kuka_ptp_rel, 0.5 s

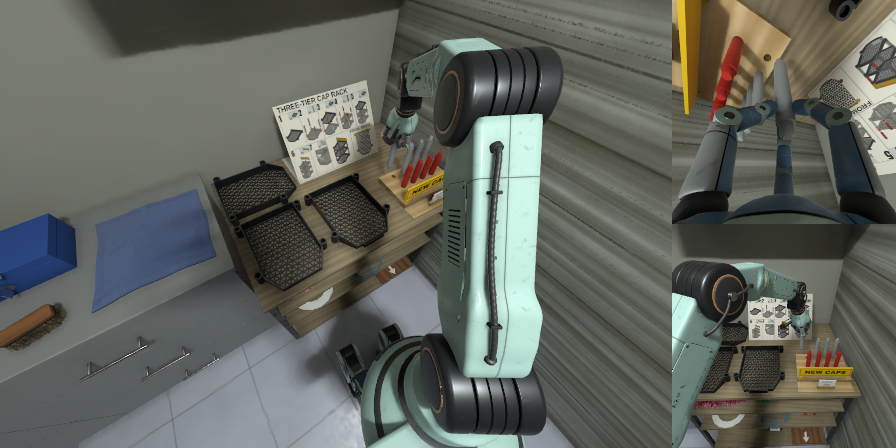R joints 24 33 74 -1 45 -31, 598 -283 207, 29 -21 -94, 95 18 25, 18, tips 0 -17 147, 16 10 147, -14 8 146. Torso joints 235. Base. Camera 41 182 691, 53 -22 -82, -39 -92 0

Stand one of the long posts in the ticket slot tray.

PTP_REL {A1 -10.16, A2 -6.70, A3 6.47, A4 -3.39, A5 0.43, A6 5.71}
GRIP(3.2)
SET_thumb({thumb_x 0.0, thumb_y 1.0, thumb_z -1.0})
SET_index({index_x -0.1, index_y -1.0, index_z -1.0})
